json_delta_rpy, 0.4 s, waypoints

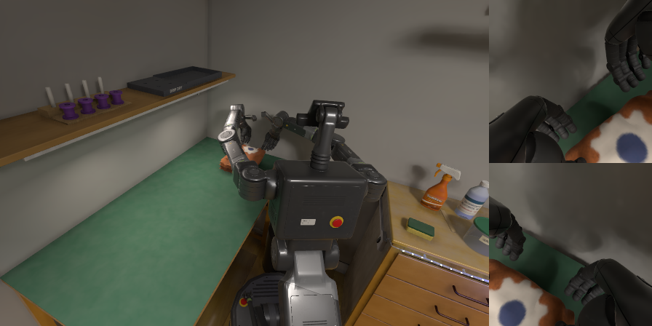R 644 72 97, -21 44 -87, 84 -37 -39, 36, tips 15 22 124, 21 72 125, 4 73 125, -12 73 122, -28 75 109. L 707 181 98, -21 6 -98, -79 58 20, 34, tips 15 -22 125, 21 -72 126, 4 -71 125, -13 -72 121, -28 -74 109. Base. Camera -639 358 776, 84 -12 -52, -9 -99 8

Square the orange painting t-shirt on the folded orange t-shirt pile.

{"right": {"position": {"x": -0.7, "y": 0.9, "z": -16.3}, "rotation": {"roll": 0.0, "pitch": -0.1, "yaw": 0.0}, "thumb": {"thumb_x": 0.1, "thumb_y": -0.3, "thumb_z": 0.0}, "index": {"index_x": 0.0, "index_y": -0.2, "index_z": 0.4}, "middle": {"middle_x": 0.0, "middle_y": 0.3, "middle_z": -0.2}, "ring": {"ring_x": 0.0, "ring_y": 0.3, "ring_z": 0.0}, "little": {"little_x": 0.1, "little_y": -0.2, "little_z": 0.0}}, "left": {"position": {"x": -1.1, "y": 1.1, "z": -15.9}, "thumb": {"thumb_x": -0.1, "thumb_y": -0.1, "thumb_z": 0.0}, "index": {"index_x": 0.0, "index_y": 0.1, "index_z": 0.0}, "middle": {"middle_x": 0.0, "middle_y": 0.1, "middle_z": 0.0}, "ring": {"ring_x": 0.0, "ring_y": 0.1, "ring_z": 0.0}, "little": {"little_x": 0.1, "little_y": 0.2, "little_z": 0.0}}}
